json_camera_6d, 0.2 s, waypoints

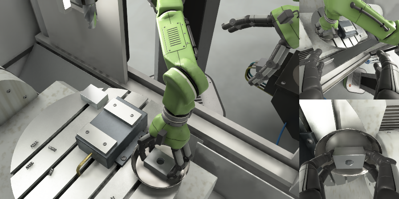R 29 159 777, -18 78 60, 81 47 -36, 63, tips 18 -39 146, 18 40 146, -18 40 146, -18 -39 146. L 220 -109 717, -73 43 54, -34 -90 26, 126, tips 18 74 147, 18 -74 147, -18 -74 147, -18 74 147. Camera 742, 1 -63 -78
{"right": {"position": [0.029, 0.159, 0.777], "rotation": [0.564, -0.421, 0.711, 0.806, 0.467, -0.363], "gripper": 0.063, "thumb": [0.018, -0.039, 0.146], "index": [0.018, 0.040, 0.146], "middle": [-0.018, 0.040, 0.146], "ring": [-0.018, -0.039, 0.146]}, "left": {"position": [0.220, -0.109, 0.717], "rotation": [-0.601, -0.010, -0.799, -0.337, -0.904, 0.264], "gripper": 0.126, "thumb": [0.018, 0.074, 0.147], "index": [0.018, -0.074, 0.147], "middle": [-0.018, -0.074, 0.147], "ring": [-0.018, 0.074, 0.147]}}

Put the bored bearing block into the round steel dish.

{"right": {"position": [0.029, 0.159, 0.778], "rotation": [0.564, -0.423, 0.709, 0.806, 0.467, -0.364], "gripper": 0.048, "thumb": [0.018, -0.030, 0.145], "index": [0.018, 0.027, 0.145], "middle": [-0.018, 0.027, 0.145], "ring": [-0.018, -0.026, 0.145]}, "left": {"position": [0.220, -0.109, 0.716], "rotation": [-0.600, -0.010, -0.800, -0.337, -0.904, 0.265], "gripper": 0.126, "thumb": [0.018, 0.074, 0.147], "index": [0.018, -0.074, 0.147], "middle": [-0.018, -0.074, 0.147], "ring": [-0.018, 0.074, 0.147]}}
